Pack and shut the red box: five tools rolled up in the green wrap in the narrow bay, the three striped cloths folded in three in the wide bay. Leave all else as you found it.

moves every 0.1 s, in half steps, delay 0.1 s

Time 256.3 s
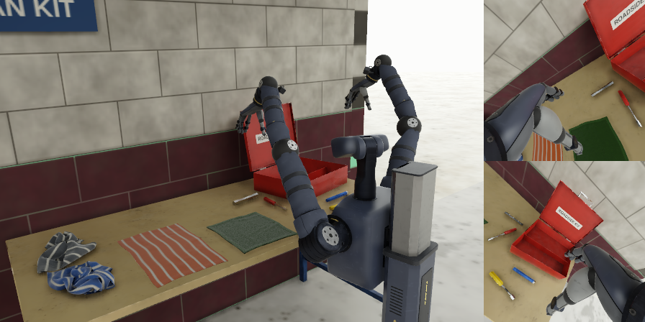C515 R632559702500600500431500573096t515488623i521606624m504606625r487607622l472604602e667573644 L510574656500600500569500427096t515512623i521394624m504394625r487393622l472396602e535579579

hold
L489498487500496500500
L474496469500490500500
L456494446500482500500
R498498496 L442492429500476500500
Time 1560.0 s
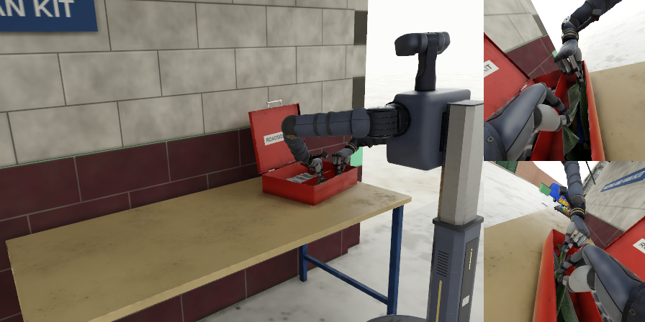C515 R620646736474592469420462454000t515541625i522555626m507545563r490543556l478542551e715597723 L594647720533593518464530412000t515461625i516448626m507455563r489457556l478458551e548566629

hold
L500502500498500499500
hold
L499504502498502499500
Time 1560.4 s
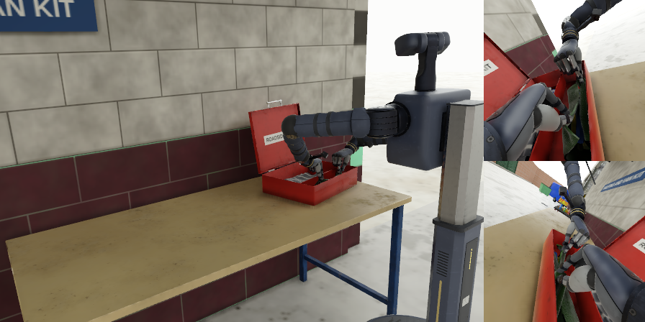C515 R620646736474592469420462454000t515541625i522555626m507545563r490543556l478542551e715597723 L594647720534593517464529411000t515461625i516448626m507455563r489457556l478458551e548566629

L498506503
L500508504497502501500
L500508504
L498508503497502501500
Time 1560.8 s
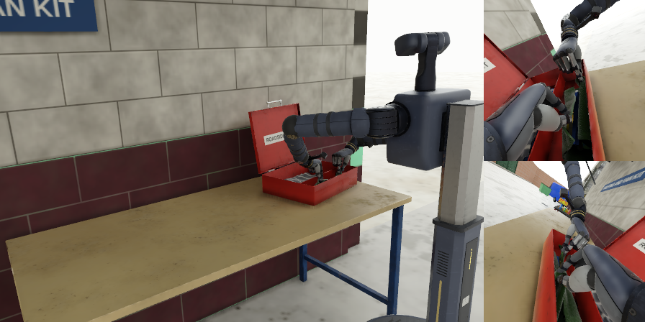C515 R620646736474592469420462454000t515541625i522555626m507545563r490543556l478542551e715597723 L594649721534593515462528412000t515461625i516448626m507455563r489457556l478458551e549566630

L499508502
L501508503498502499500
L500508504498504499500
L498508503
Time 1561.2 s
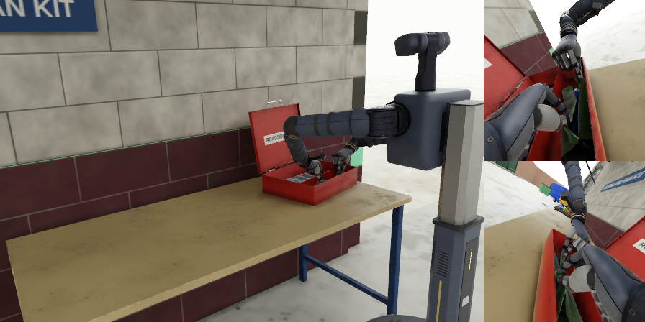C515 R620646736474592469420462454000t515541625i522555626m507545563r490543556l478542551e715597723 L593651721534593513461527412000t515461625i516448626m507455563r489457556l478458551e550567632

L499508502497502501500
L502506501497502501500
L502506501498502499500
L502508501498502499500
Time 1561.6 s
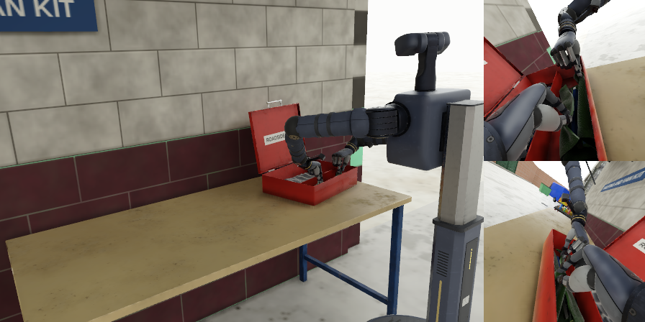C515 R620646736474592469420462454000t515541625i522555626m507545563r490543556l478542551e715597723 L593652722535593511459525412000t515461625i516448626m507455563r489457556l478458551e552567634

L503508499498502499500
L503508499498504499500
L503508499498504499500
L504508498498502499500
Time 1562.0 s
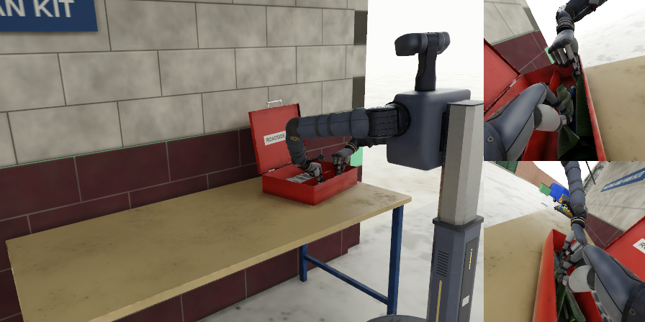C515 R620646736474592469420462454000t515541625i522555626m507545563r490543556l478542551e715597723 L594654722536593509458525413000t515461625i516448626m507455563r489457556l478458551e553569635

L505506496498502499500
L505504496497502501500
L505502496497502501500
L506500494
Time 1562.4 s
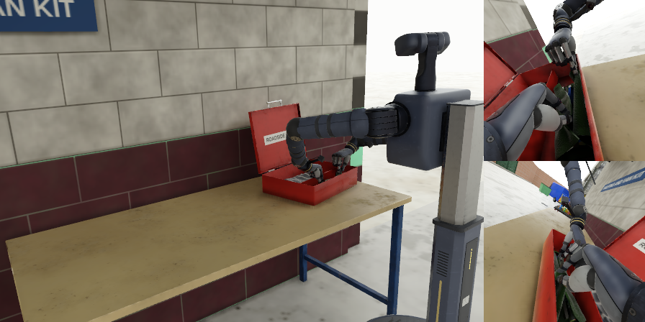C515 R620646736474592469420462454000t515541625i522555626m507545563r490543556l478542551e715597723 L595656721536593507456523413000t515461625i516448626m507455563r489457556l478458551e553570636

L507500492499502502500
L506500494499502502500
L508498495
L505498496500502500500
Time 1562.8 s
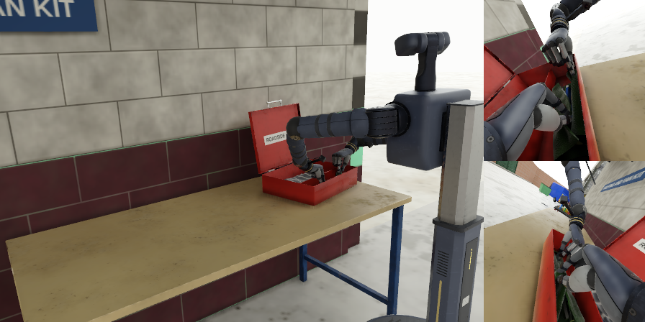C515 R620646736474592469420462454000t515541625i522555626m507545563r490543556l478542551e715597723 L596656720536593505455522413000t515461625i516448626m507455563r489457556l478458551e553569636

L502500497
L501500498
hold
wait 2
L501500498498502499500
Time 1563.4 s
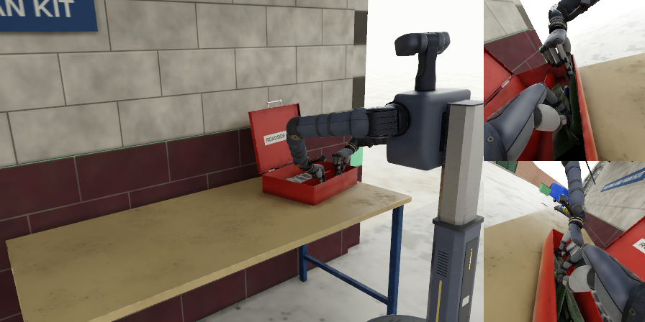C515 R620646736474592469420462454000t515541625i522555626m507545563r490543556l478542551e715597723 L597656719536593505455522414000t515461625i516448626m507455563r489457556l478458551e553568636

L502500497
L503500495
L503500495497502501500
L501500494
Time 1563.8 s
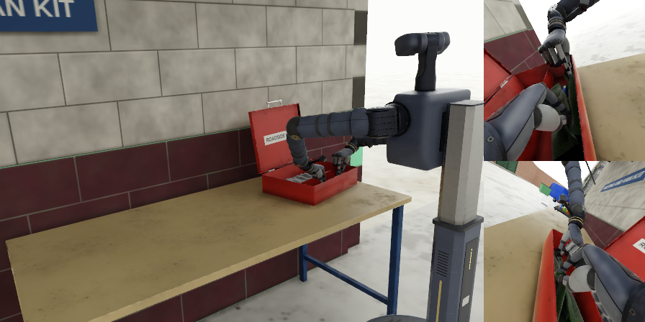C515 R620646736474592469420462454000t515541625i522555626m507545563r490543556l478542551e715597723 L597656718536593504454521414000t515461625i516448626m507455563r489457556l478458551e553568636

L503502495498502499500
L504502493
L504502493498502499500
L501500494
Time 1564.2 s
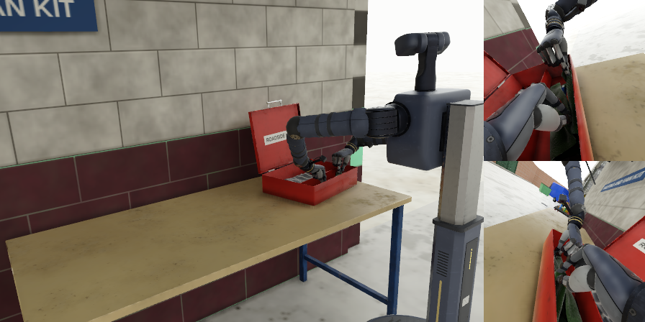C515 R620646736474592469420462454000t515541625i522555626m507545563r490543556l478542551e715597723 L598656717536593502453521414000t515461625i516448626m507455563r489457556l478458551e553568637

L501502494
L501502494498502499500
L501502494
L501502494
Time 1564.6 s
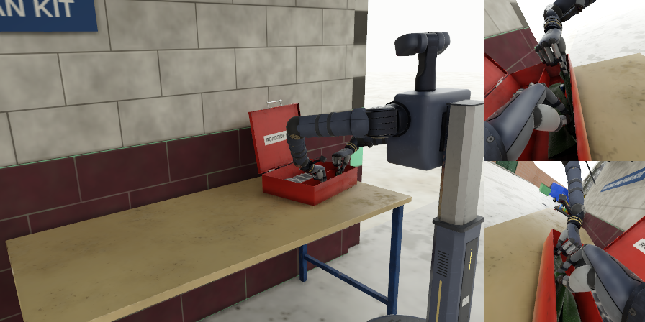C515 R620646736474592469420462454000t515541625i522555626m507545563r490543556l478542551e715597723 L598657716537593501452520415000t515461625i516448626m507455563r489457556l478458551e553568636

L501504494500502500500
L501502494
L503502495
hold
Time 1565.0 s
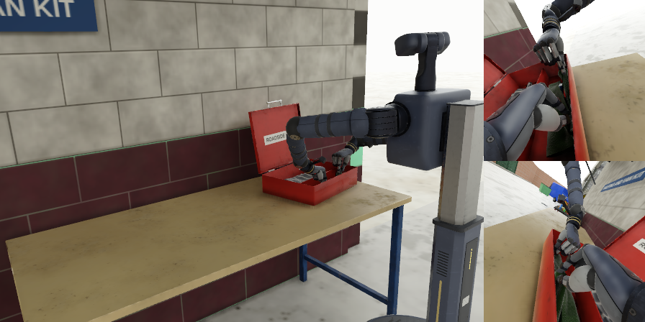C515 R620646736474592469420462454000t515541625i522555626m507545563r490543556l478542551e715597723 L598657715537593500451520415000t515461625i516448626m507455563r489457556l478458551e553568636

L502500497
hold
L499500497
hold
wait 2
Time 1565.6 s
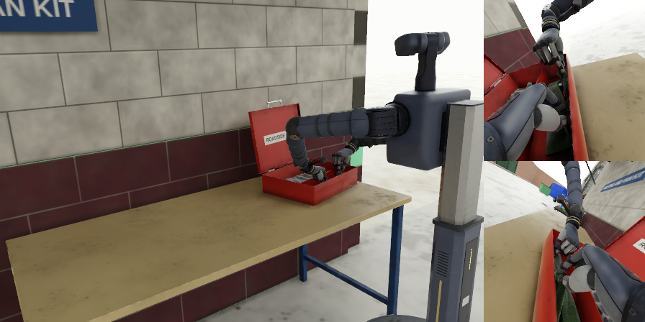C515 R620646736474592469420462454000t515541625i522555626m507545563r490543556l478542551e715597723 L598657714537593500451520415000t515461625i516448626m507455563r489457556l478458551e553568636

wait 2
R500500500503500499500
R497500501504502500500
R495500501504504500500
R495502501507504500500
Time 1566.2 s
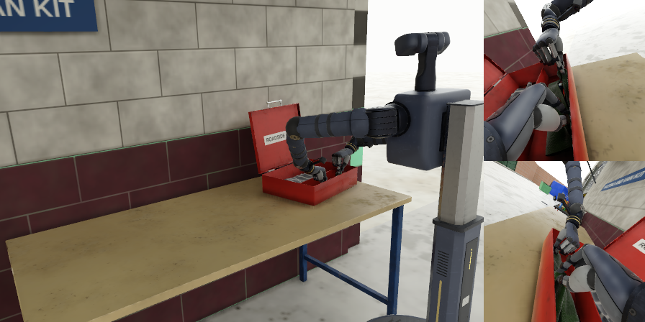C515 R620646736474592471419463454000t515541625i522555626m507545563r490543556l478542551e715597723 L598657714537593500451520415000t515461625i516448626m507455563r489457556l478458551e553568636

R493502503510504499500
R491502504509504501500
R491502504509504501500
R492504502510504499500
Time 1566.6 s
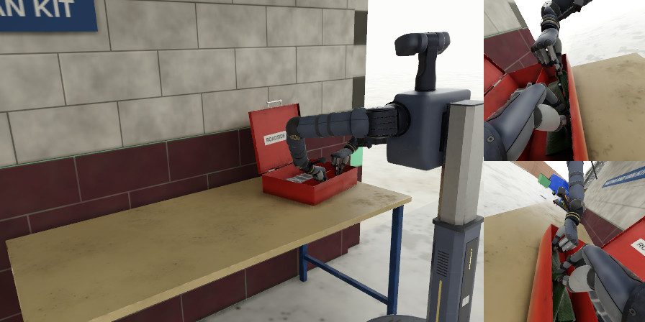C515 R618647737474594478418466454000t515541625i522555626m507545563r490543556l478542551e716597723 L598657714537593500451520415000t515461625i516448626m507455563r489457556l478458551e553568636

R492502502510506499500
R492504502509506501500
R492504502509504501500
R492506502509504501500
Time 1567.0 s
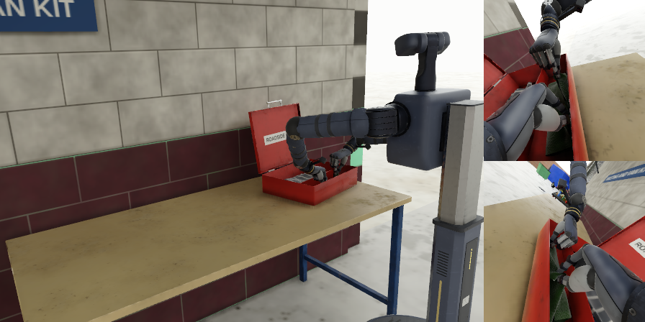C515 R616648738473595486416470455000t515541625i522555626m507545563r490543556l478542551e716596723 L598657714537593500451520415000t515461625i516448626m507455563r489457556l478458551e553568636

R493506503510504503500
R493506503510504503500
R493504503511504502500
R492506502509504501500
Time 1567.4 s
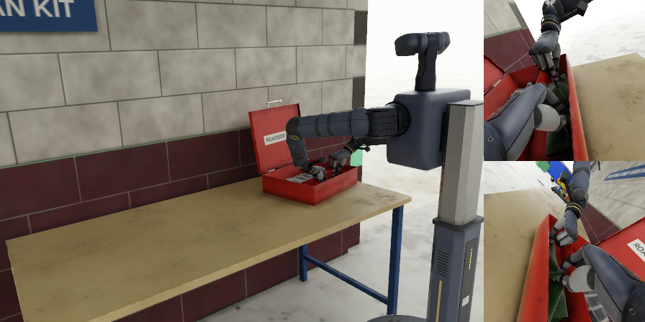C515 R614650739472596493415472456000t515541625i522555626m507545563r490543556l478542551e717597723 L598657714537593500451520415000t515461625i516448626m507455563r489457556l478458551e553568636

R492506502508504502500
R493506500508504502500
R495506501508504502500
R495506501508504502500
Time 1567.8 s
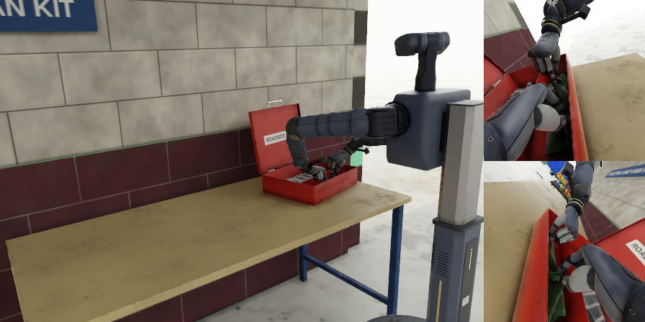C515 R613651740470596500414473457000t515541625i522555626m507545563r490543556l478542551e717597723 L598657714537593500451520415000t515461625i516448626m507455563r489457556l478458551e553568636

R495506501506502501500
R497504501504502500500
R497502501
R500500500503500499500
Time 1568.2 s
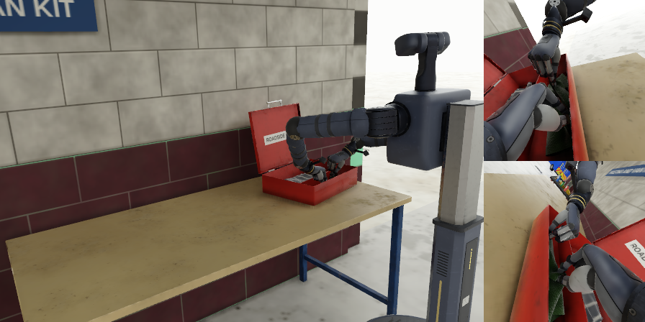C515 R612652740470595505413475457000t515541625i522555626m507545563r490543556l478542551e718597723 L598657714537593500451520415000t515461625i516448626m507455563r489457556l478458551e553568636

hold
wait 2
Lt502481493i503518493m500500501l500500501
Lt501491496i501507497m500501504r500501502
Lt500504498i499494499m500502508r501502507l501502505
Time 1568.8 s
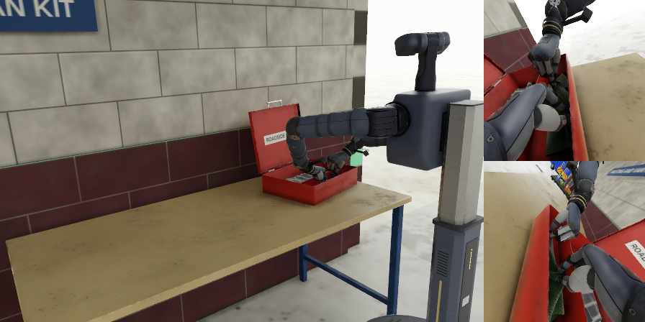C515 R612652740470595505413475457000t515541625i522555626m507545563r490543556l478542551e718597723 L598657714537593500451520415000t516461625i518448626m507455563r489457556l478458551e553568636

Lt499509499i497488500m500500506r501501505l501502507
Lt500509499i498486499m499500506r500501503l501502506
Lt500509500i498488499m500500502r500500502l500501504
Lt500507500i499492499m500500502l500500502
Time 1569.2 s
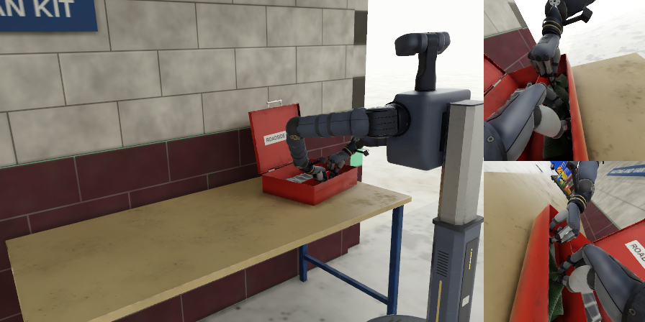C515 R612652740470595505413475457000t515541625i522555626m507545563r490543556l478542551e718597723 L598657714537593500451520415007t515468624i515436625m506456572r490459562l479461558e553568636

Lm500500502r500500502
Lt501497500i500501500r500500503
Lt502486498i502513498m500500499r500500501l501500498
Lt503476493i504523494m500500497r500500497
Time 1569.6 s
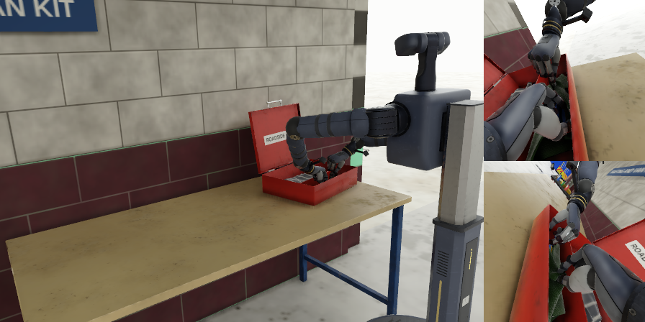C515 R612652740470595505413475457000t515541625i522555626m507545563r490543556l478542551e718597723 L598657714537593500451520415010t514470623i515432624m506456574r490459565l478461560e553568636

Lt503474490i504525491m500500497r500500497l501500497
Lt502486494i502513495m500500497r500500497
Lt501495499i501505499m500500497r500500497l501500498
Lt501499500i500501500m500500497l501500498
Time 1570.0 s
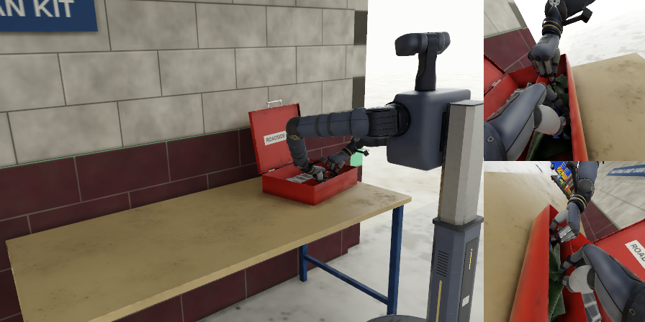C515 R612652740470595505413475457000t515541625i522555626m507545563r490543556l478542551e718597723 L598657714537593500451520415000t515456620i517446622m507456570r490460562l479461556e553568636

Lt501501501i500499501m500500497r500500497l500500498
Lt500502501i499498501m500500497l500500498
L500496500t500502501i499498501
L498490499t500508502i499494501m500500502r500500502l500500501
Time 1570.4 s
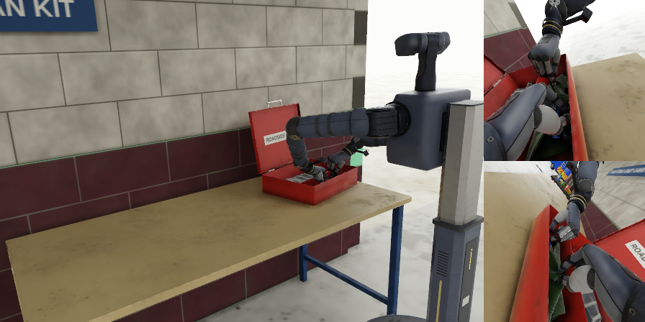C515 R612652740470595505413475457000t515541625i522555626m507545563r490543556l478542551e718597723 L598657714537593500451520415000t515458622i516444623m507456566r491460558l479461554e553568636

L497482498t500514502i499489502r500500506l500500503e492494490
L493478496501500498500t500515502i499489502m500500507e489492487
L490476494505498499500t500512501r499500504
L485476494512494500500t500508500m499500505l500500502
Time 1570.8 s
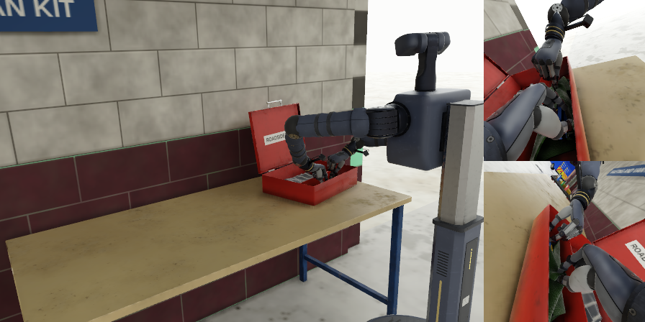C515 R612652740470595505413475457000t515541625i522555626m507545563r490543556l478542551e718597723 L597653714538593501451521415013t515472624i515433626m507456571r491460564l479461556e551567634

L484476493516490500500t500506500r500500502
L483478490519488500500t500501500m500500501l500500502
L480482490518488501500t500498500r500500501l500500502
L477486491515486502500
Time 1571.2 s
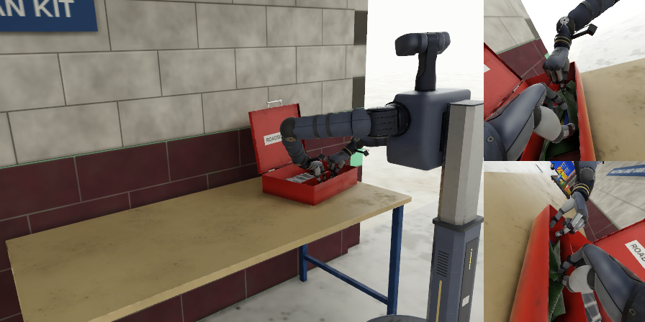C515 R612652740470595505413475457000t515541625i522555626m507545563r490543556l478542551e718597723 L593648713537592515457531415019t515478624i515431626m506456574r490460566l478461558e546567625

L477488491516482505500
L476492493515482506500
L476494493514482508500
L476496493514480508500
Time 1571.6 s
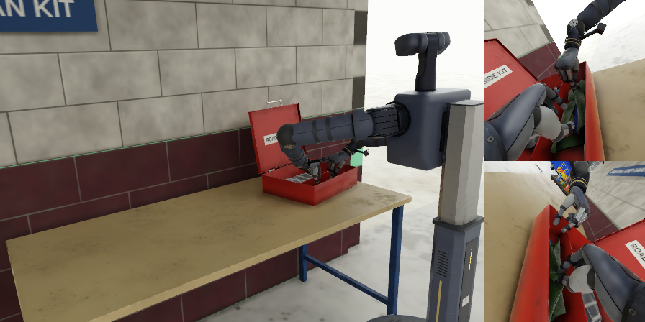C515 R612652740470595505413475457000t515541625i522555626m507545563r490543556l478542551e718597723 L588646712530591530467539414017t515476624i515431626m506456574r490460566l478461560e542572614

L476496493514480508500
L478496494514482508500
L482496494510486506500
L486498496507490504500
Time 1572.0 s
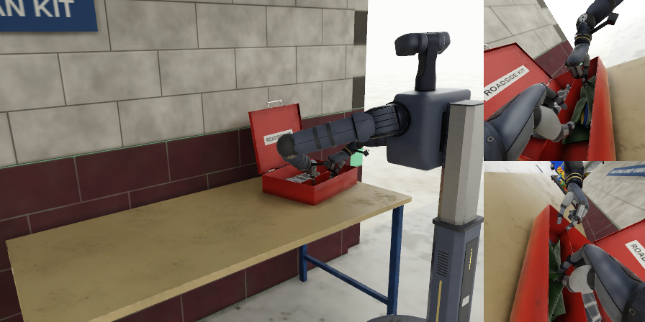C515 R612652740470595505413475457000t515541625i522555626m507545563r490543556l478542551e718597723 L582645711519589542476546414017t515476624i515431626m506456574r490460566l478461560e541579604

L491498499505494503500
hold
hold
hold
